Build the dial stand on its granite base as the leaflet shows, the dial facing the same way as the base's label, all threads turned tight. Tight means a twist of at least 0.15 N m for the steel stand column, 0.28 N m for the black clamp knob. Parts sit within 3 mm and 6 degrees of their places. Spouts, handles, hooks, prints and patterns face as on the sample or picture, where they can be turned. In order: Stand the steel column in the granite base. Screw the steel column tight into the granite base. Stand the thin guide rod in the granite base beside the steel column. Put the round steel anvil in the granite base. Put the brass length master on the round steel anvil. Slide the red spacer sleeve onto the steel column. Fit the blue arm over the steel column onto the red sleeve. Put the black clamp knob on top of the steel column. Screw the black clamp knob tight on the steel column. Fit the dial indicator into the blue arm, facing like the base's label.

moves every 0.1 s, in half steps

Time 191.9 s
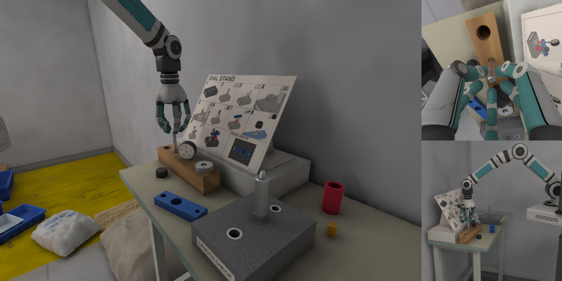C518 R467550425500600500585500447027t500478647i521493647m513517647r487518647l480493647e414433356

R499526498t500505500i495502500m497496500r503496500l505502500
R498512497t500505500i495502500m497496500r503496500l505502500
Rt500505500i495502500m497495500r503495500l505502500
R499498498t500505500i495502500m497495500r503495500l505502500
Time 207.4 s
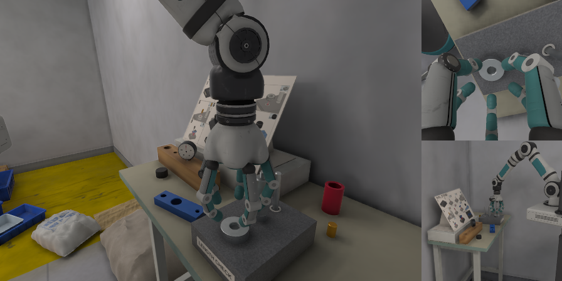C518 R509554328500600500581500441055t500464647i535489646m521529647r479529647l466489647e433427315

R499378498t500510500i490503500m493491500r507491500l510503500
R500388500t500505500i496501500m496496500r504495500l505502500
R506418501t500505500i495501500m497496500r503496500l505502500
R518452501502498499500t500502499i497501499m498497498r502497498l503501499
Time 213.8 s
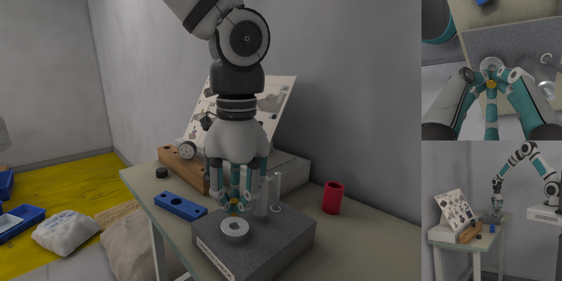C518 R508556328500600500590500457011t500486647i513496646m508510648r492511648l487495648e432427315

hold
hold
R502514499
R503532498
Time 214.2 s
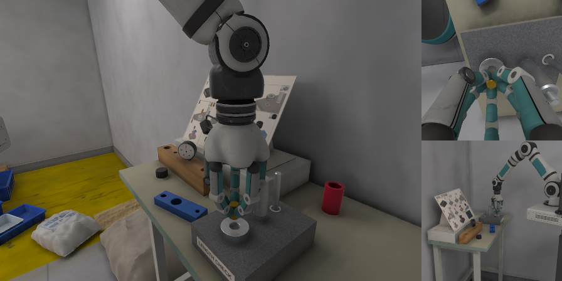C518 R509558328500600500590500457011t500486647i513496646m508510648r492511648l487495648e433427315

R502530499
R499520498
R499514498
R498512497
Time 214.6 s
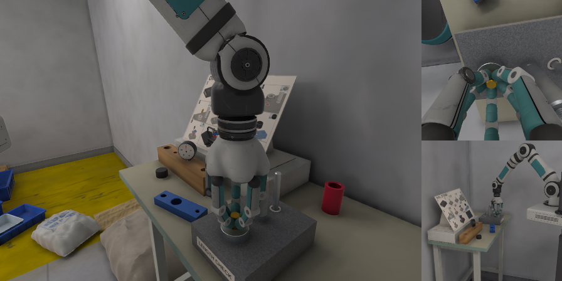C518 R509563328500600500590500457011t500486647i513496646m508510648r492511648l487495648e436430315

R499506498
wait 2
Rt500507497i493502496m494493495r505492495l510503495
R499498498t500501500i499500500m500499500r500499500l501500500
R499498498500502500500t500499500i501500500m500501500r500501500l499500500
Rm500501500
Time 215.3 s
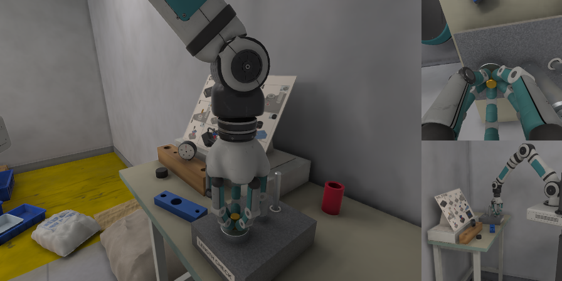C518 R509563328500600500590500456014t500485648i514495647m509511648r491512648l485495649e436430316

Rt500499499i501500499m500501499r500500499l500500499
Rm501501499r499501499l499500499
Rt500495499i505499499m503504499r497504499l495498499
Rt500493499i507498500m504506499r495506499l493498499
Rt500495499i505498500m503504499r497504499l495499499
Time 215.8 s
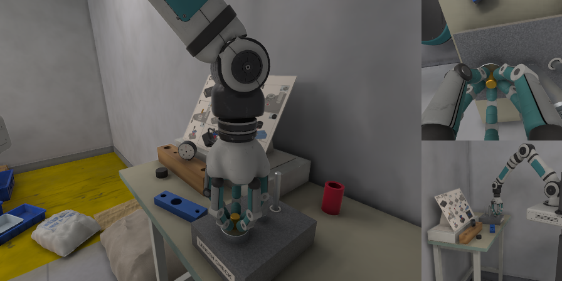C518 R509564328500600500590500456022t500480647i518494646m511515647r489515647l482494647e436430316

R496494498t500499500i502499501l498500500
R496474498l501500500
R499448498t500498500i502499500m502503500r499502500l498499500
R499416498t500494500i506498500m504505500r497505500l495498500
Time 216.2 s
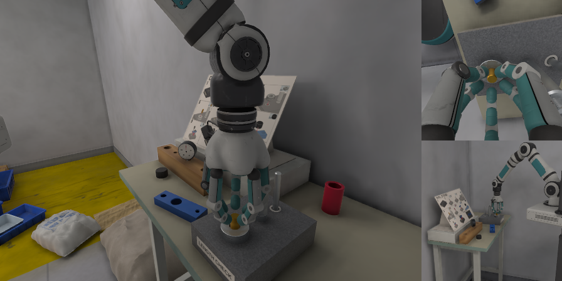C518 R509560328500600500590500456026t500479647i520493647m513517646r487517646l480493647e433428315

R499396498t500491500i509497500m505508500r495508500l491497500
R499400498t500489500i511497500m506509500r493509500l489497500
R504422502502498499500t500489500i511496500m507510500r493510500l488496500
R523454511501492494500t500491500i510497500m506508500r494508500l490497500
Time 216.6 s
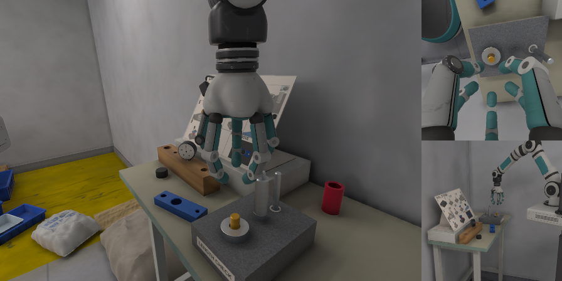C518 R509538328501600500590499457050t500466647i531490646m519526646r481526646l469490647e424420313

R543482521500486490500
R559496529503480480500
R567502533503474470500
R568504535502470466500
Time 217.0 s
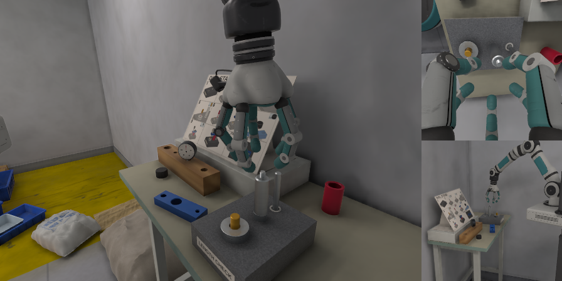C518 R522536334514599502595487470062t500461647i537488646m523531646r477531646l463488647e426422315

R570506538502468466500
R580508541499464471500
R590510545493460478500
R597514548488456484500
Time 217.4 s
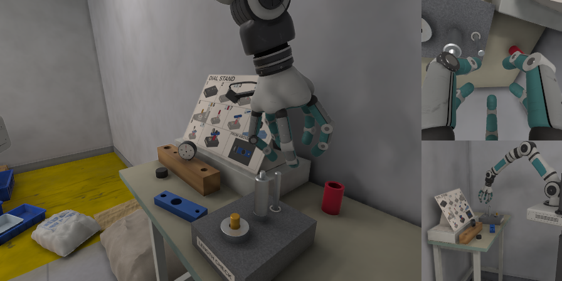C518 R537537343532595507595469493062t500461647i538488646m523531646r477532646l462488647e433428319

R598518549487454490500
R592526547486456495500
R586534543488460497500
R577550537489466498500
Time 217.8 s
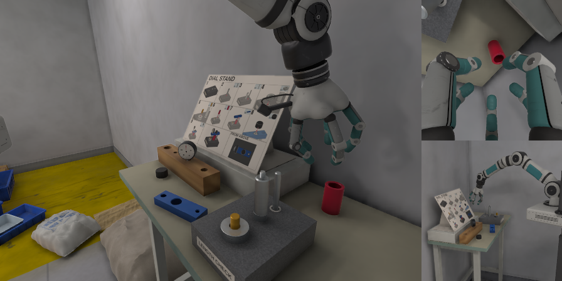C518 R561544355534594509588465531062t500461647i538488646m523531646r477532646l462488647e448447325

R565570531489470498500
R543570521493476498500
R519556509496484498500
R504530499
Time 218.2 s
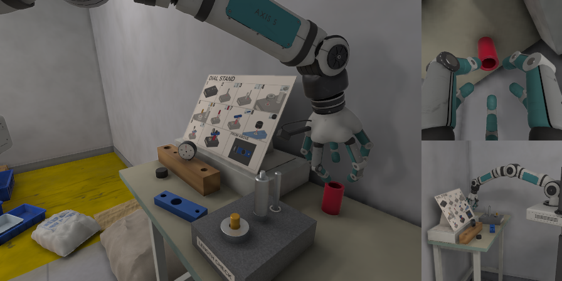C518 R571558360532594509581467549062t500461647i538488646m523531646r477532646l462488647e457467328

R499510498500498497500
R499500498
hold
Rt500501500l501500500
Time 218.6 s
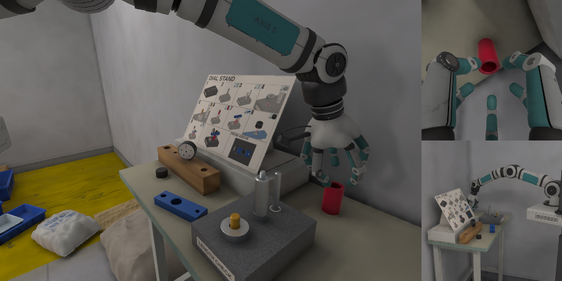C518 R571560361533594510580467550062t500461647i538488646m523531646r477532646l462488647e457468328

R498512497t500504500i496501500m498497500r502497500l504501500
R496530498t500503499i496501499m498497499r502497499l505501499
R496540498t500501500i500500501m500501500r500500501l501500500
R499540498t500503500i499501500m499499500r501499500l502501500
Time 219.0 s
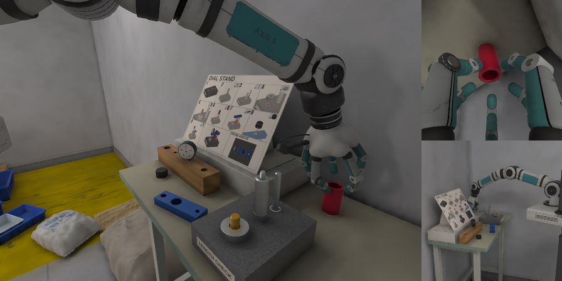C518 R571564361533594510580467550056t500464646i535489646m521529646r479529646l466489646e458471328

R499532498500502500500t500504501i496501501m498497501r502497501l504502501
R498522497t500505500m498497501r503496500l504502500
R496512498500500500500t500505500i495501500m498497500r503496500l505502500
Rt500506500i494502500m497496500r503496500l506502500
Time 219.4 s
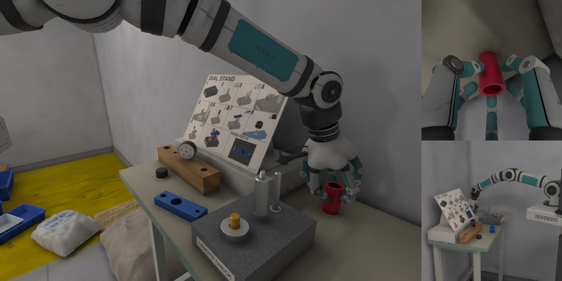C518 R571571360533594509581467549049t500469647i532490647m520528647r481527647l469490647e459474329

R499498498t500505500i494502500m497496500r503496500
Rt500503500i495502500m497496500r503496500l505502500
Rt500499500i494502500m497496500r503496500l506502500
Ri494502500m497496500r500499500l506502500
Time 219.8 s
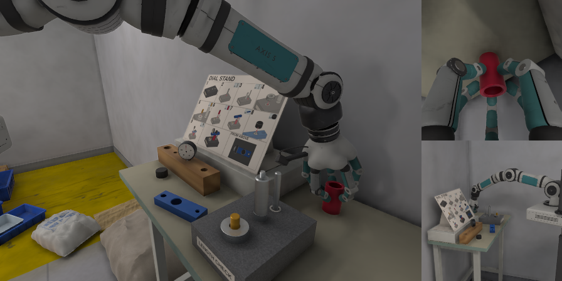C518 R571571361533594509581467549041t500472647i526492647m517523647r483523647l474492647e459475329

Rt500503499i497501499m499498499r502497499l503501499
Rt500510496i489504494m494491495r507490495l511503494
Rt500515493i481506489m489484490r512483490l520506488
Rt500513494i482506490m489485491l519506490
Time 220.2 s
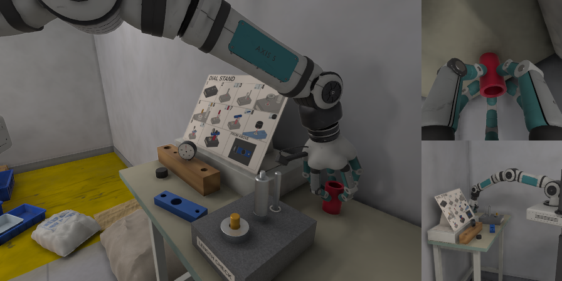C518 R571571361533594509581467549038t500474646i524492647m516522646r484522647l476492647e459475329

R498482497t500511496i484505492m490487493r510486493l517505492
R498458497m490488493r510487493l516505492
R492424496t500512495i483506491m489487493r511486492l518505491
R484398492t500514493i481506489m488485491r512484490l521506489
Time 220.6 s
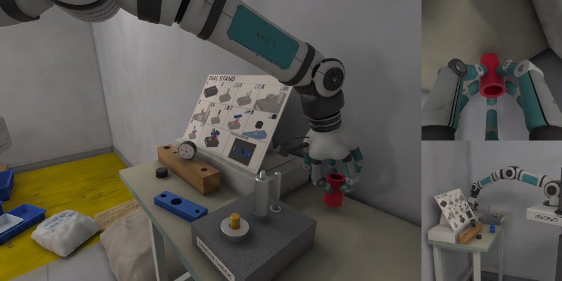C518 R571566360533594509581467549037t500474647i524492647m516521646r484522646l476492647e458469328

R469386485500500503500t500516492i478507488m487483490r514482489l523507487
R449390475499502506500m487483489r514482488
R431404467499502506500
R413418460498502507500
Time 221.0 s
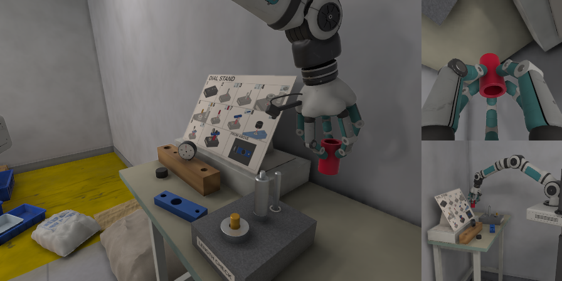C518 R561540356531595509582469549036t500475646i524492646m516521646r484521646l476493647e448447325

R401434454498502507500
R394448451499504506500
R392458451499504506500
R393464452498504507500
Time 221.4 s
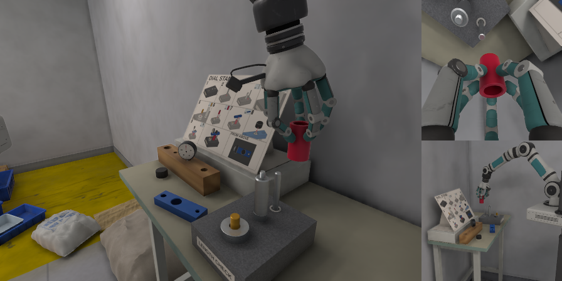C518 R538528346528596507584472547036t500475646i524492646m516521646r484521646l476493647e431426319

R406476457499504506500
R427488465
R456506478
R483524490t500516492m486484490r513483489
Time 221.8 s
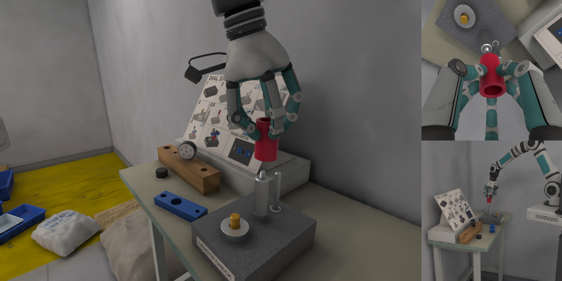C518 R523526338526596506585474545036t500475646i524492646m516521646r484521646l476493647e419417315

R496524498
hold
hold
hold
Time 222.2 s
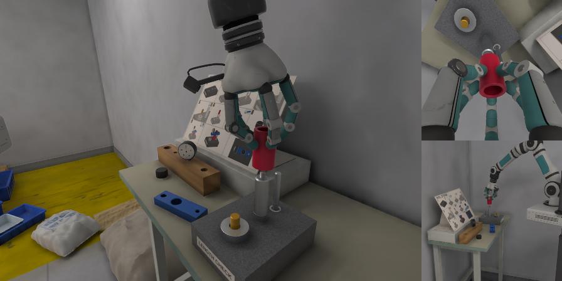C518 R522530338526596506585474546036t500475646i524492646m516521646r484521646l476493647e420418315

R498516497
R499534496
R500532497
R499520498
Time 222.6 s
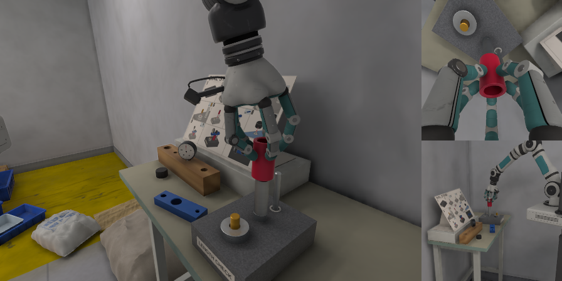C518 R522535338525597506585475546036t500475646i524492646m516521646r484521646l476493647e422420315

R496522498
R496530498
R499538498
R499542498
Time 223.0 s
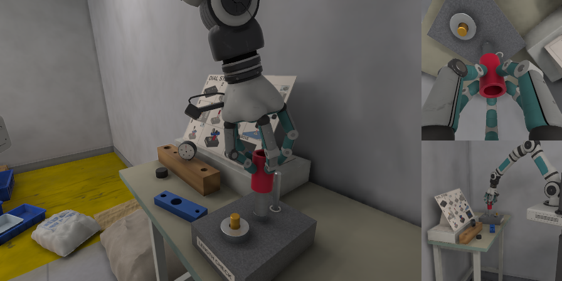C518 R522541338526596506585474546036t500475646i524492646m516521646r484521646l476493647e425422316

R499544498
R498544497
R498544497
R497542500
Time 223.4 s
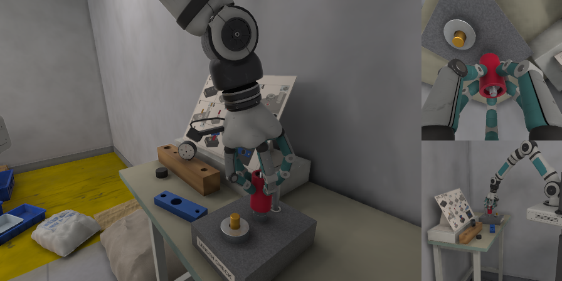C518 R522551338525597506585475546036t500475646i524492646m516521646r484521646l476493647e430426317

R497534500t500517491m486485490r514483489l523506487
R498524497
R498510497
hold
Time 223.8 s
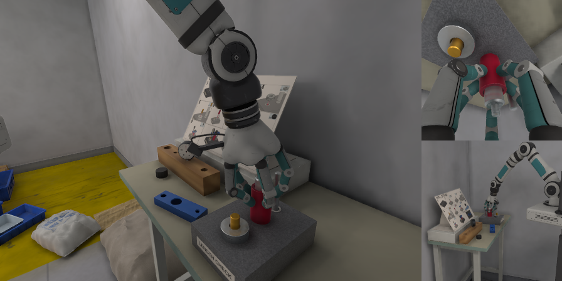C518 R522558338526596506585474546036t500475646i524492646m516521646r484521646l476493647e433428318

hold
hold
R499500498500502500500t500509496i489503495m493492496r507491496l512503495
Rt500501500i499500500m500499500r500499500l501500500
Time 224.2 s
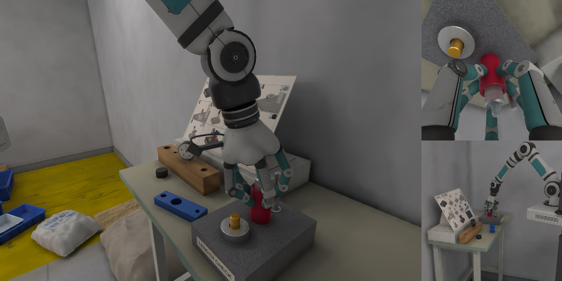C518 R522558338526596506586474545036t500475646i524492647m516522646r484522646l476492647e433428318

Rt500499500i501500500m500501500r500501500l499500500
hold
Rt500499499i500500499m500500499r500500499l500500499
Ri501500500m500501500r500500499l499499500
Rt500495500i505498500m503504500r497504500l495498500
Rt500493500i508497500m504506500r496505500l493497500
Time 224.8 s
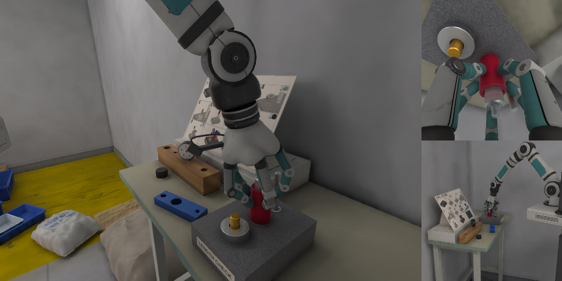C518 R522558338526596506586474545042t500472646i527492647m517524646r483524646l473492647e433428318

Ri506498499
R499494498t500498501i503499500m501502501r499502501l497499500
R499474498m499499500
R499452498t500497500i503499500m501501500r499502500l497499499
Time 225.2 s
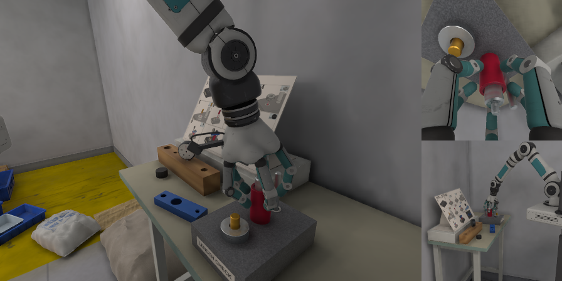C518 R522558338526596506586475545053t500466647i532490646m521528646r480528647l468490647e432427318

R499432498t500493500i506498500m503504500r497504500l494498500
R497424500t500490500i509497500m506508500r495507500l491497500
R488442507501504502500t500489500i511496500m507509500r493509500l490497500
R472468516504508502500t500489500i511496500m507510500r493510500l489496500
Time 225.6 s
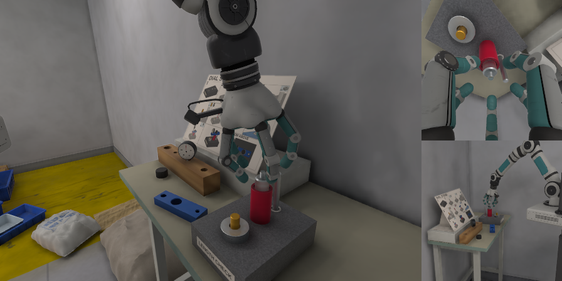C518 R521543339526596506586474544068t500457647i540487647m525534646r476534647l460487647e425421316

R450490530507514502500t500489500i511496500m507510500r493510500l489496500
R431504541508522504500t500491500i509497500m506508500r494508500l490497500
R418512548511532504500
R415516550514538505500m502503500
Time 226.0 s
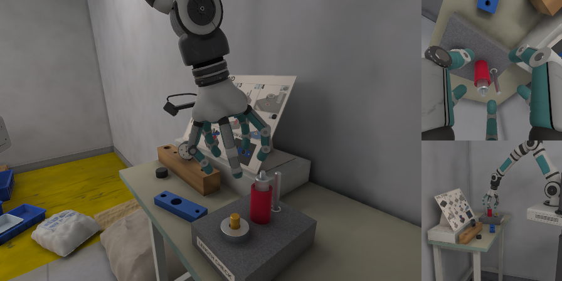C518 R507543347525597507593474527092t500445647i551483647m532544646r468544647l449483647e417417318

R417518549515540507500
R420518547515542507500i501500500
R422522545514544509500
R423526544514544509500
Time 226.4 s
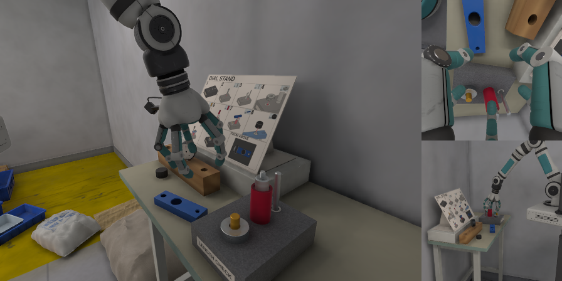C518 R489547358522597510597478493094t500445647i552483646m533545646r468545647l447483647e410414321

R429534542511544512500
R434542539507542517500
R442552536501538522500
R451558531495534524500
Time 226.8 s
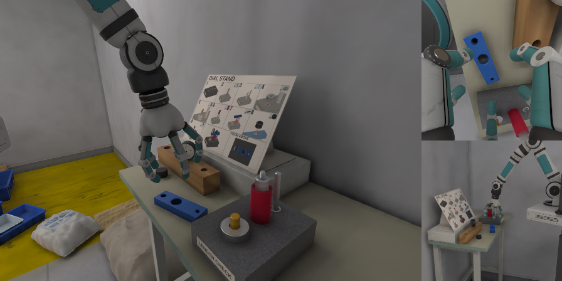C518 R475557368514599508592490462094t500445647i552483646m533545646r468545647l447483647e411416328

R462566523492532523500
R473568515491530519500
R485558506494522512500
R494542502498514507500
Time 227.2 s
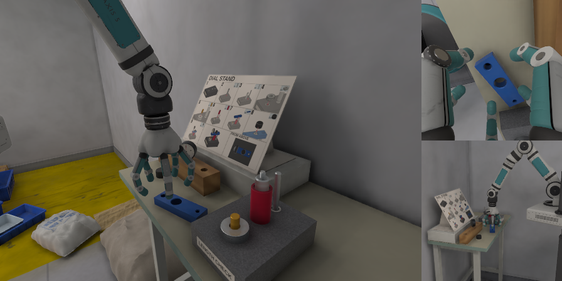C518 R468572371501600500582499443094t500445647i552483646m533545646r468545647l447483647e420425337

R496522498
R499506498500502500500
R499498498
hold
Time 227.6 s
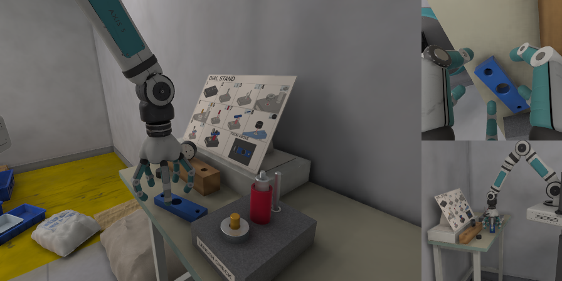C518 R468575372500600499580500441094t500445647i552483646m533545646r468545647l447483647e422427339

R499500498
R500516497
R500532497t500502500i498500500m499499500r501499500l502500500
R499532498503500500500t500505500i495501500m497496500r503496500l505501500
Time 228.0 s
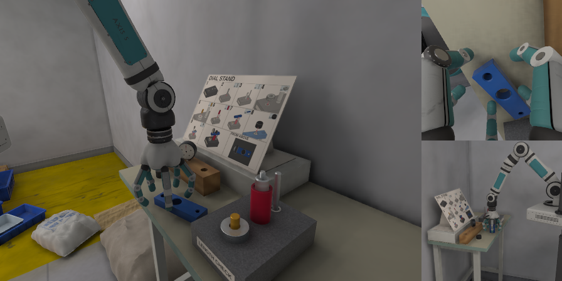C518 R468580372500600500581500441093t500445647i552483647m532545646r468544647l448483647e425429340

R498522497
R498510497t500505500i495502500m497496500r503496500l505502500
Rt500505500i495502500m497496500r503496500l505502500
R499498498t500505500i495502500m497496500r503496500l505502500
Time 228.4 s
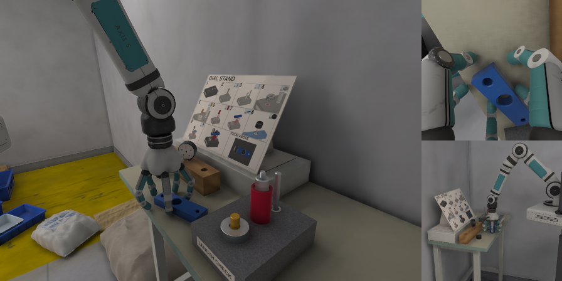C518 R468582372500600501580501441082t500452647i546485647m529540646r471540647l454485647e426431341

Rt500506500i495502500m497496500r500500499l505502500
Rt500506500i495502500m497496500r500501500l505502500
Rt500506500i495502500m500501500l505502500
Rt500506500i495502500m500501500l505502500
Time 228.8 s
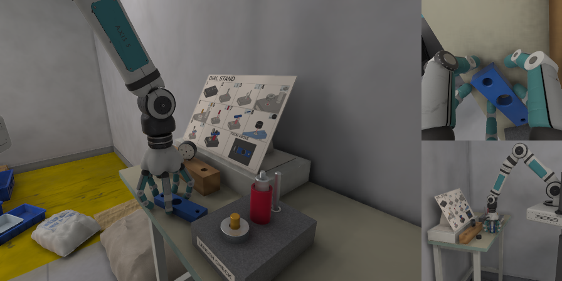C518 R468582372500600501580501441076t500459647i540487647m528538647r470540647l460487647e426431341

Rt500506500i495501500l505501500
Rt500506500i495501500l505501500
Rt500506500i495501500l505501500
Rt500506500i495502500l505502500
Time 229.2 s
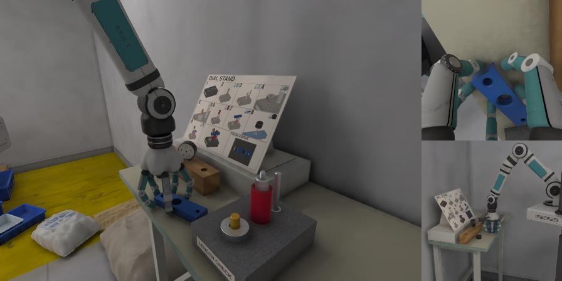C518 R468582372500600501580501441071t500466647i535488647m528538647r470540647l465488647e426431341

Rt500506500i495502500l505502500
Rt500506500i495502500l505502500
Rt500506500i495502500l505502500
Rt500500499i495502500l505502500
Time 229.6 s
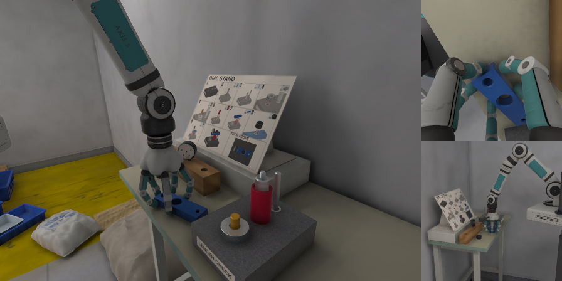C518 R468582372500600501580501441068t500471648i529491647m528538647r470541647l470491647e426431341

Ri495502500l505502500
Ri495501500l500500499
Rt500505498i495501498m497495499r504495499l506502497
Rt500515494i483505491m489485495r512484495l519506491
Rt500522489i473509483m482475489r519474489l530509483
